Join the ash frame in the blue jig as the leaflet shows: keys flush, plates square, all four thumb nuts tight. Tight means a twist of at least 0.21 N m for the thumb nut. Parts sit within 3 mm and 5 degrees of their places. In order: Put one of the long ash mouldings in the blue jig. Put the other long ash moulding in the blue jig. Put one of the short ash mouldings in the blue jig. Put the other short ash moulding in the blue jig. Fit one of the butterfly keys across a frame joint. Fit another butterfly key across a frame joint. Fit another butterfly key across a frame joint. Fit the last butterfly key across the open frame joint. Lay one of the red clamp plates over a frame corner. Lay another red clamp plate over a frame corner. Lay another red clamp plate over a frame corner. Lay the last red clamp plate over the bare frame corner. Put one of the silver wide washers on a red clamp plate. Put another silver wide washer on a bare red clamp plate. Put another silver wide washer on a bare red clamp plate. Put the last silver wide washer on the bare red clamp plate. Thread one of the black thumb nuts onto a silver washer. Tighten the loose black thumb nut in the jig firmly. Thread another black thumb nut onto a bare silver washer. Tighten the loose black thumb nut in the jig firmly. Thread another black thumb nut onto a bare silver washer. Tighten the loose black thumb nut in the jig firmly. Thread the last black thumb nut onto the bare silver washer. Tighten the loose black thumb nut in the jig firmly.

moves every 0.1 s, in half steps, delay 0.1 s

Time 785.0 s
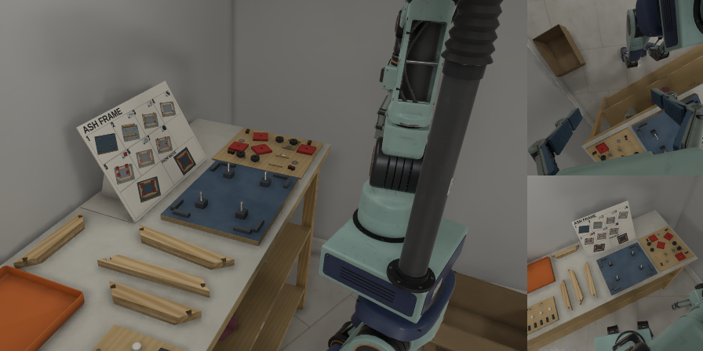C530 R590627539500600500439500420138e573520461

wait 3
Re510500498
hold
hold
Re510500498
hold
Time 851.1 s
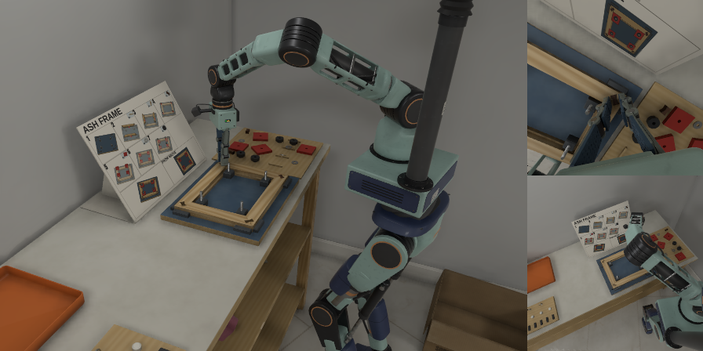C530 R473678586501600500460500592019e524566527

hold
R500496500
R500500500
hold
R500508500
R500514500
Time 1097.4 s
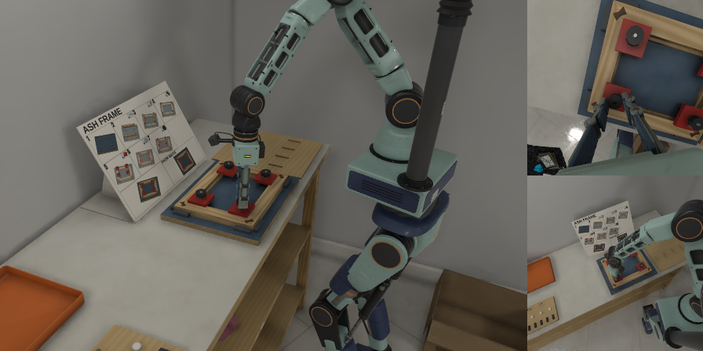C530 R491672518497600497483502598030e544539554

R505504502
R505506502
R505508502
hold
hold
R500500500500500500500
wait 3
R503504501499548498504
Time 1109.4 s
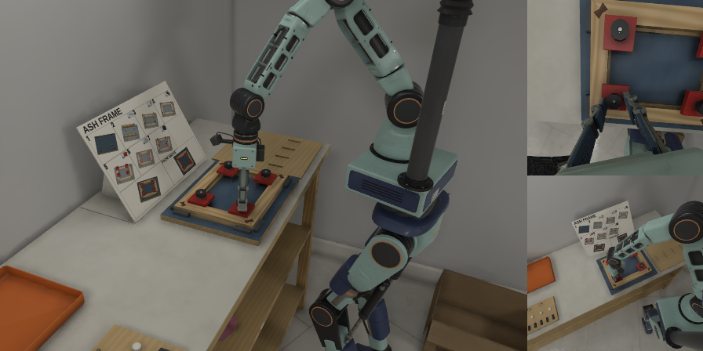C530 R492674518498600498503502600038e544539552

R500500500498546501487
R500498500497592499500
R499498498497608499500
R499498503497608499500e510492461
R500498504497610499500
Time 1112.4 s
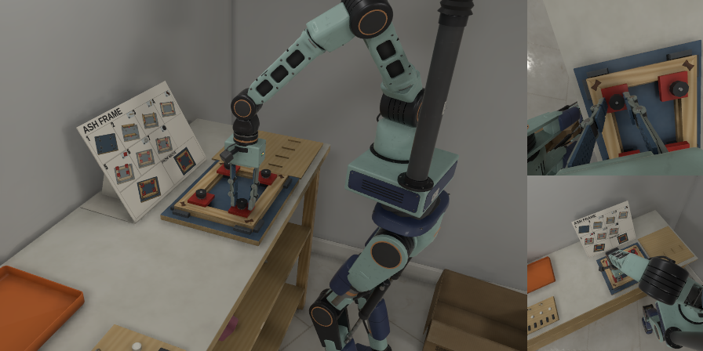C530 R492674518498600499401498511038e555542509

R500500500501380502500
R500500500503384501500
R498500501503382503500
R500500500503382503500
R501500502503384501500
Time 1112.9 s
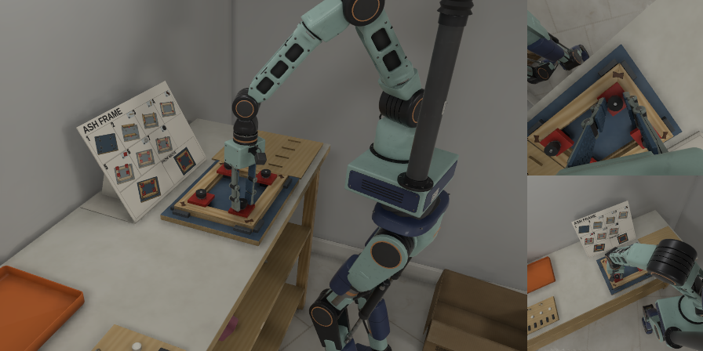C530 R491674518498600498448498414038e552538520

R501500502503386501500
R500498500503386501500
R500500500503384501500e493496531
R498500501503382501500
R501500502503382501500
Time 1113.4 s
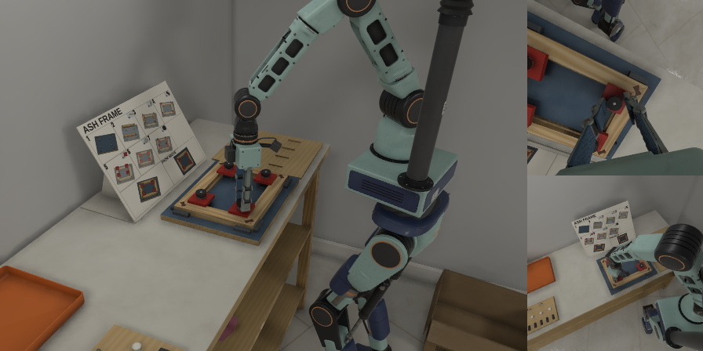C530 R491674518498600498554500416038e550537529

R501500502503384501500
R500500500503384501500
R500500500503386501500
R501502502503384501500e493502531
R501502502503384501500
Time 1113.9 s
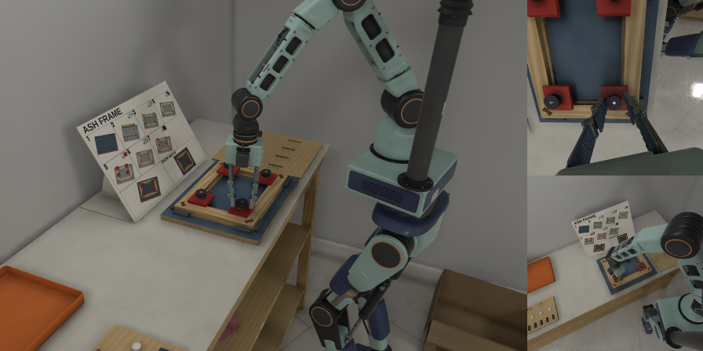C530 R491674518498600499599502512038e547537539

R500500500503384501500
R500500500503384501500
R500502500503384501500
R500502500502384499500
R501500502502390499500e492506534
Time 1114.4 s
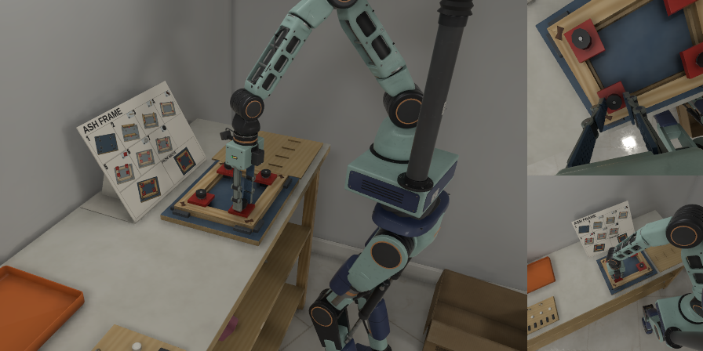C530 R492674518499600499532502595038e544539549

R500500500501434502500
hold
hold
hold
R500500500497546499488
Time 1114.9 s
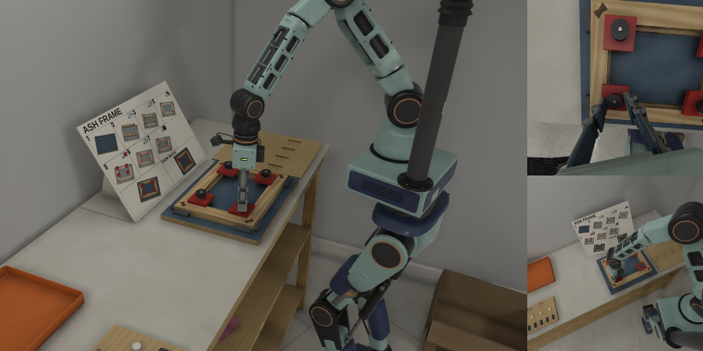C530 R492674518498600498503502600038e544539551

R500500500497592499500
R500498500497606499500
R501498502497608499500
R502498504497608499500
R502498504499610498495e510494461
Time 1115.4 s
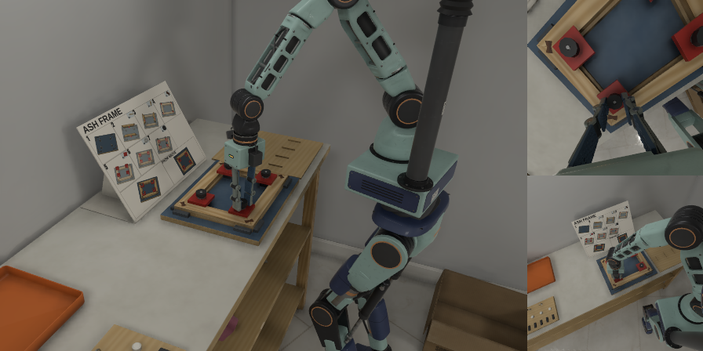C530 R491674518498600498584503554030e546538544

R502498504498608496500
R503498503497604499500
R503498503499576498500
R505498502499550498500
R505498502499538498500
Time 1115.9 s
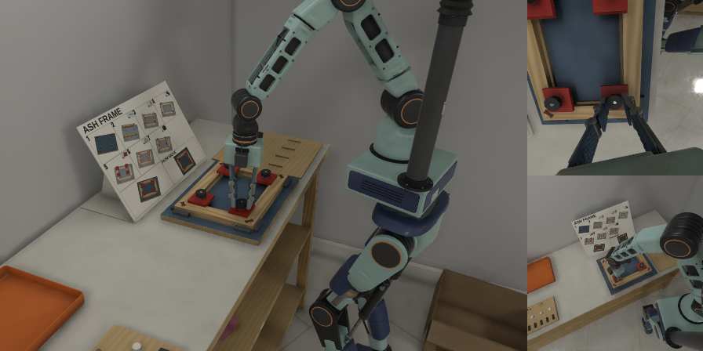C530 R491674518498600498597502477029e548537537

R505498502499536498500
R505498502499536498500
R505498502499540498500
R505498502499566498500e508500473
R504498500498592496500
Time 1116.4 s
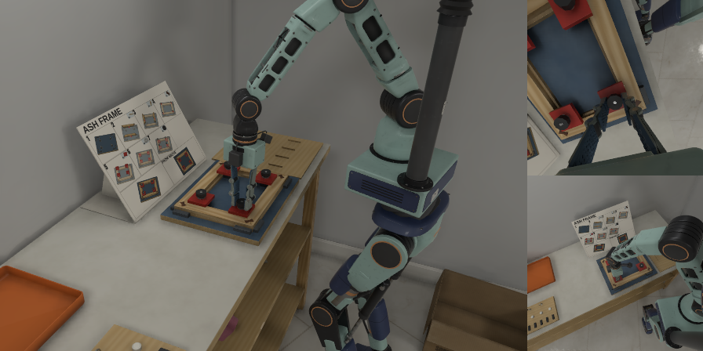C530 R491674518497600498578501437029e549537532

R506498500498606496500
R506498500497608497500
R506498500497608497500
R506498500497608497500e508504462
R506498498497608497500
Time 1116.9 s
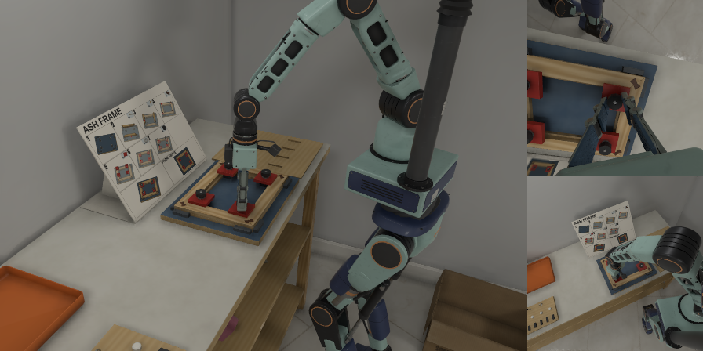C530 R491674519497600498487498401029e551538523

R507498497497608497500
R507498497496608495500
R507498495494610496500
R507498495495610498500
R505498496497608497500e513512458
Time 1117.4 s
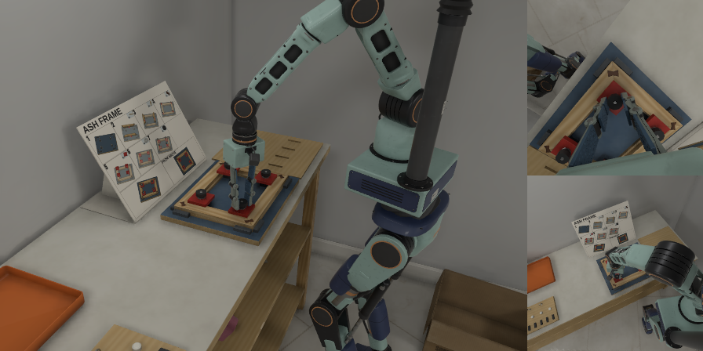C530 R491674519498600498408497461029e553540514

R504498494497606497500
R504498494497608497500
R504498494497606497500
R504498494497594497510
R504498494499514498509
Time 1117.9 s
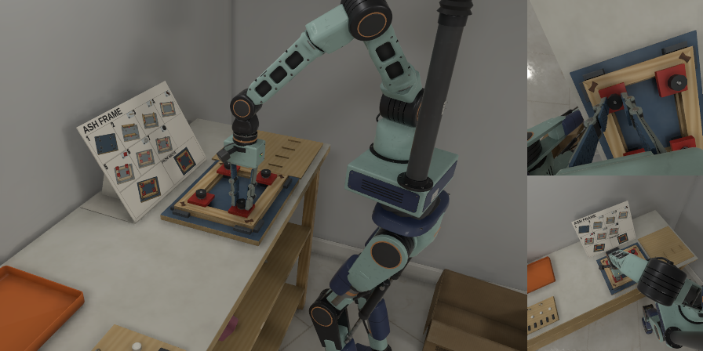C530 R491674519498600498417499555032e555544504

R503498497503426501500
R499500503501388502500e493484535
R501500502501384502500
R500500500503384503500
R501500502503382503500
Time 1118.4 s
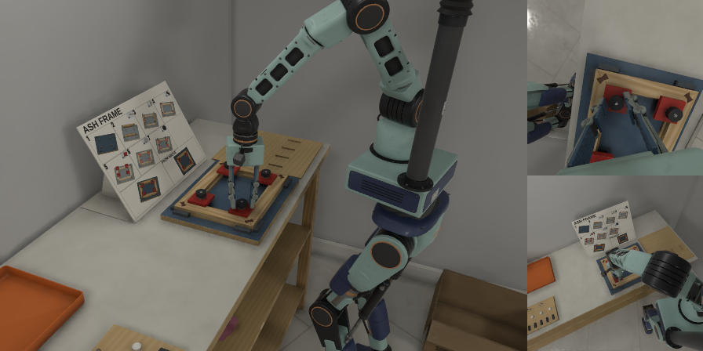C530 R492674518498600498406497466038e554540513

R501500502503384501500
R500500500503382501500
R500500500503384501500
R500500500503384501500
R498500501503382501500
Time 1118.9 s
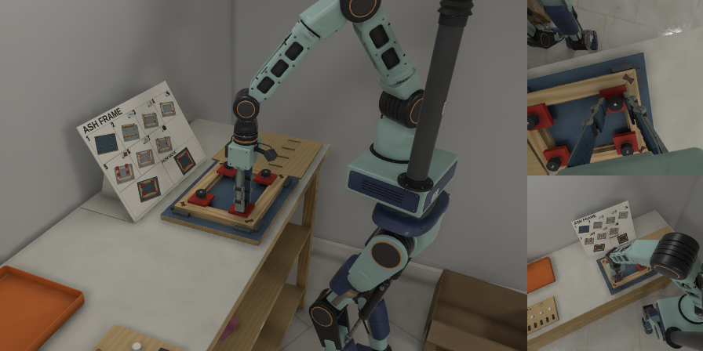C530 R492674518498600498490498401038e551538524

R501500502503384501500e492496532
R501500502501382502500
R500500500501386502500
R500500500503382503500
R500500500503384503500
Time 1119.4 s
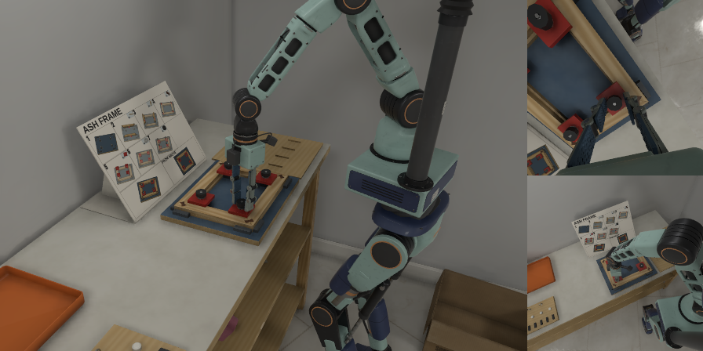C530 R491674518498600498585501448038e548537534

R500500500503386501500
R501500502503382501500e491502530
R501502502503382501500
R500502500503384501500
R500500500503384501500
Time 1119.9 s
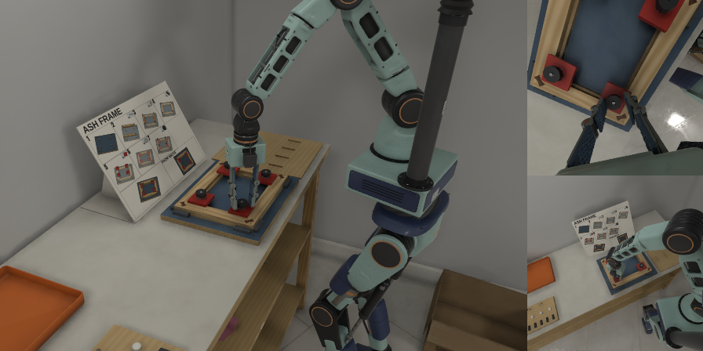C530 R491674518498600498584502554038e546538543

R500500500503386501500
R500502500503382501500
R501502502503384501500e492508534
R501500502503382501500
R500500500503390501500
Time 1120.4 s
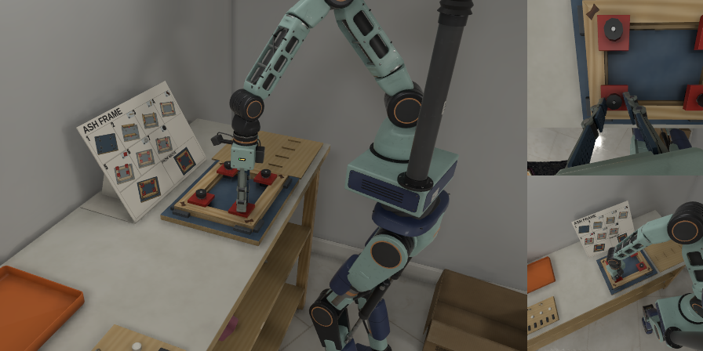C530 R492674518498600499487501599038e543540553

R500500500500436500500
R500502500500478500500
hold
R500500500
R500500500500508500487
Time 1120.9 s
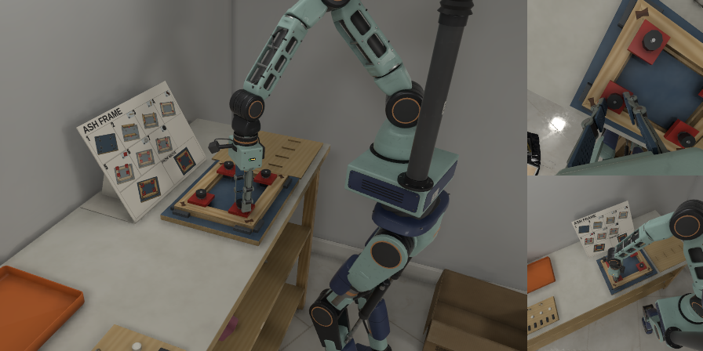C530 R492674518498600498459501591038e542541556

R500500500497548499500
R500500500497588499500
R500498500497606499500
R498498501497608499500
R499498503497608499500
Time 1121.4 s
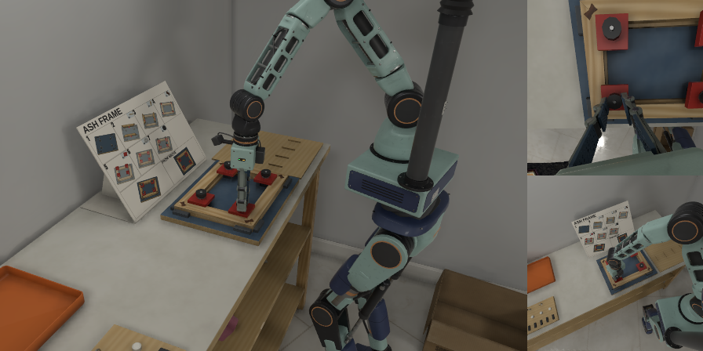C530 R492674518498600498534503594029e544539549

R499498503497610499500
R500498504497610499500
R502496504497610499500
R502496504499610498500
R502496506499610498500
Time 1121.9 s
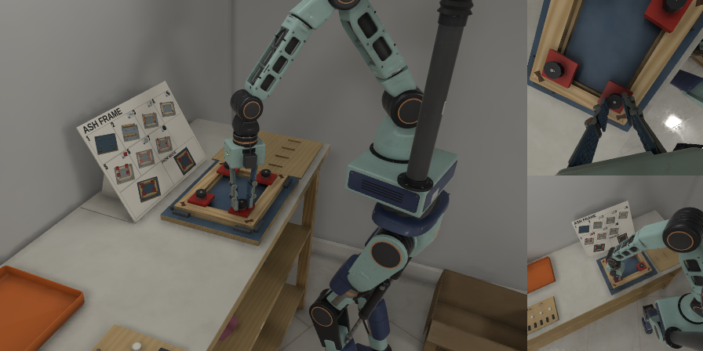C530 R491675518498600498598502518029e546538541

R504496505499610498500e512496462
R504496505497608497500
R506496504498610496500
R506496504498610496500
R508496503498608496500
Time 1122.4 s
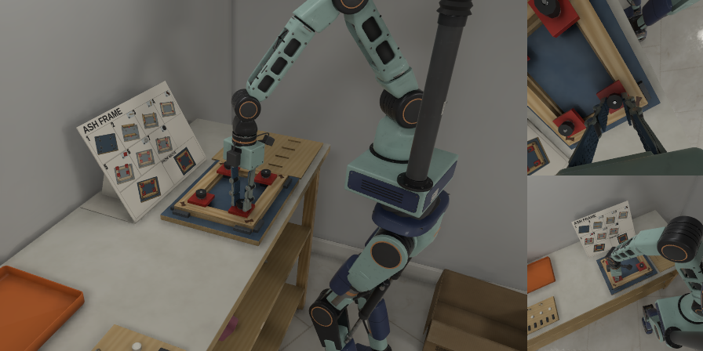C530 R490675518498600498564500423029e548537532

R507496501498608496500e512500460
R509498501498608496500
R509498501498608496500
R510496498496608495500
R509496496496608495500
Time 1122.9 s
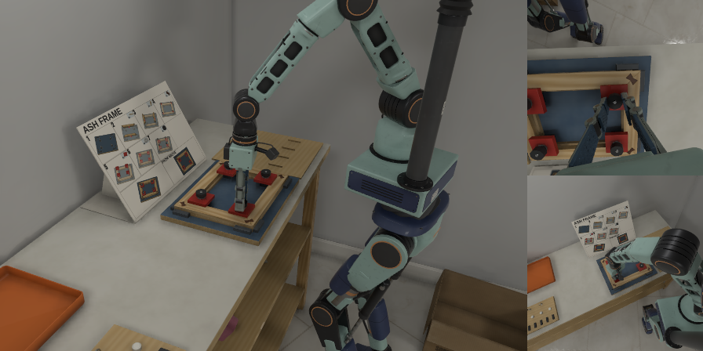C530 R490675519497600499466498406029e551538522

R509496496497608497500e510506461
R508496494497608497500e512508460
R508496494495610498500e510510461
R506498493495608498500e511510463
R506498493497606497500
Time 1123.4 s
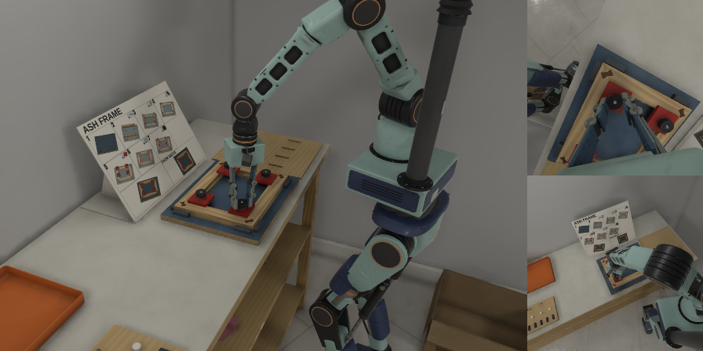C530 R491675519498600498402497482029e553541512

R505498491497610497500
R503498492497610497500
R500500500500496500500
hold
hold
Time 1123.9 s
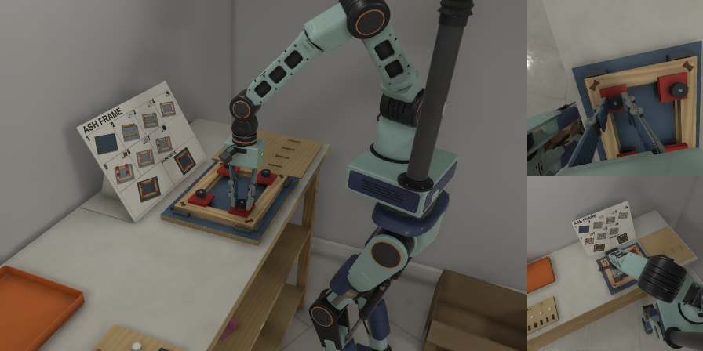C530 R491675519498600498403498523029e554542508

hold
hold
R503500501500512500490
R503500501500526500500
R503500501500534500500
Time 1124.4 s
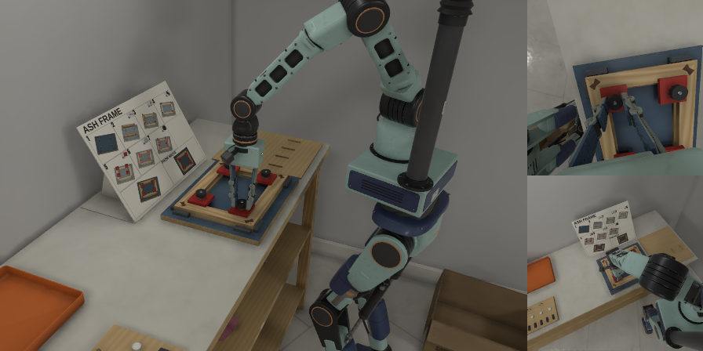C530 R491675519498600499405498531029e554543508

R503500501499534498500
R501500502499528498500
R503500501500520500500
R503500501500516500500
R503500501500514500500
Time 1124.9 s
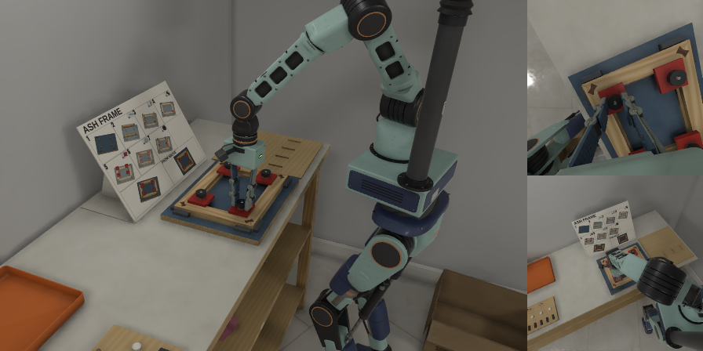C530 R491675519498600499413499550028e555544506

R500500500500500500500
hold
hold
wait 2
R500500500500498500511
hold
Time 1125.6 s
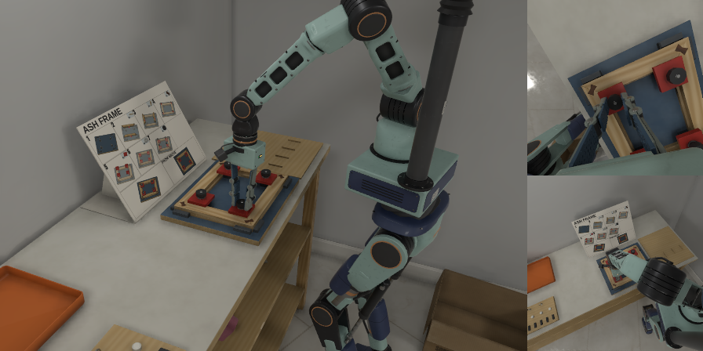C530 R491675519498600499414499551029e555544506

hold
hold
R500498500
R500478500
R502448499
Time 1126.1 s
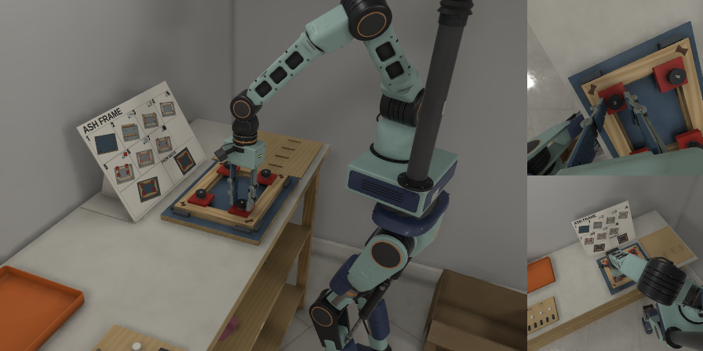C530 R491673519498600499413499550040e556543506

R502452499e524474520
R501480502e505480533
Re493484540
Re491486541
Re491488541
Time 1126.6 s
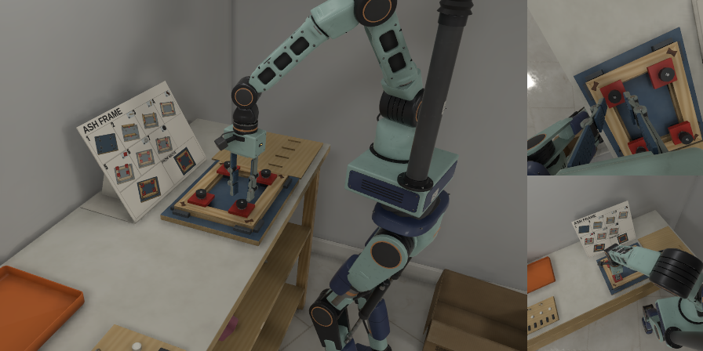C530 R491667519498600499413499550040e558537515

R505490502500494500530e499482546
R526450506502476499500e537462552
R550410512502456499500
R572402518501438497500
R582416520502428495500
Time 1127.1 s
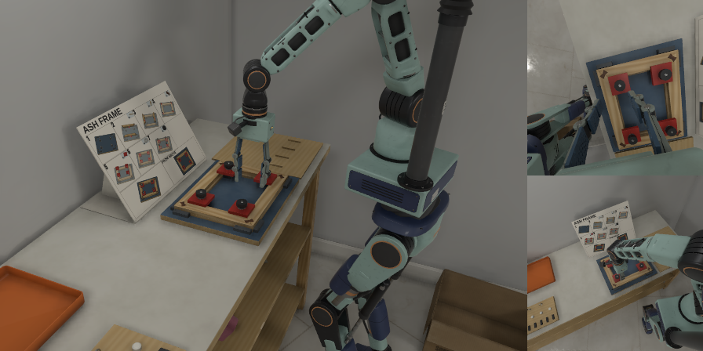C530 R501651521498600499402498521070e571526530

R575432519502432495500
R558450515503448497500
R532476508501472497500
R509494501
hold
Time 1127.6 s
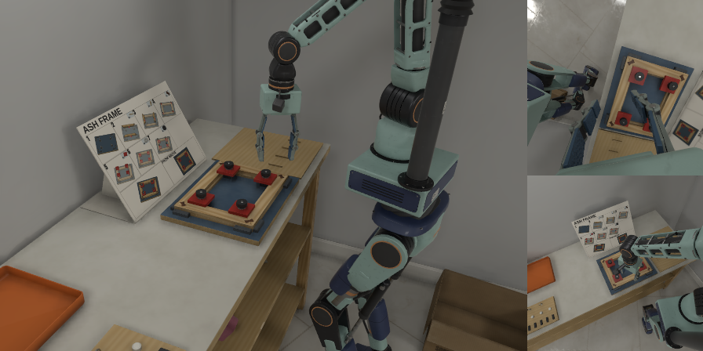C530 R513640525499600500402499482070e586521541

R500502500501500497500
hold
hold
hold
R500500500
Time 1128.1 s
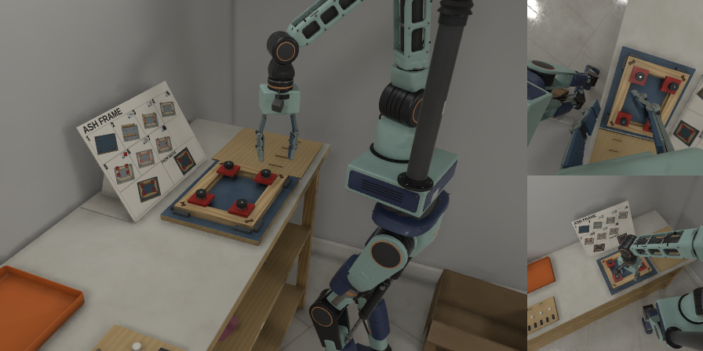C530 R513640525500600500402500482070e585521540

hold
hold
hold
hold
hold
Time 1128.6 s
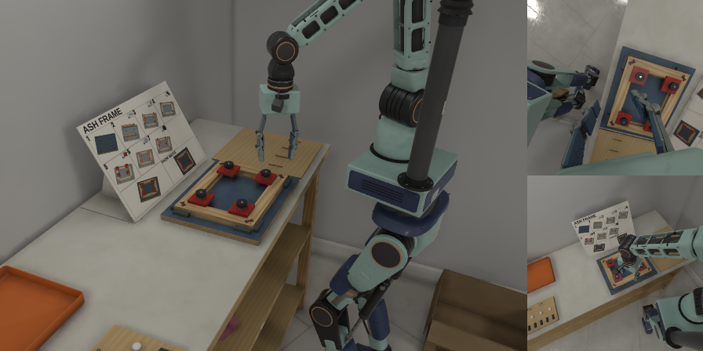C530 R513640525500600500402500482070e585521540

hold
hold
hold
hold
hold
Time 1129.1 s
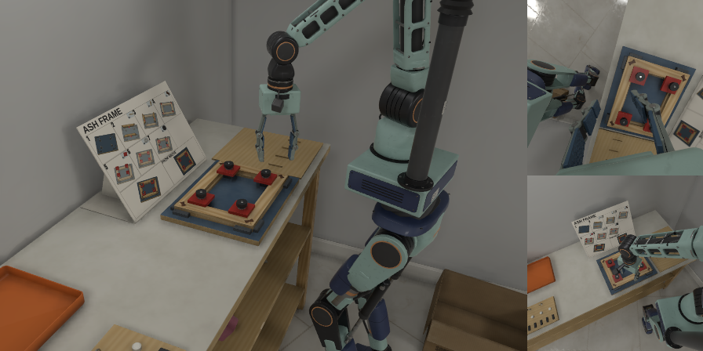C530 R513640525500600500402500482070e585521540

done
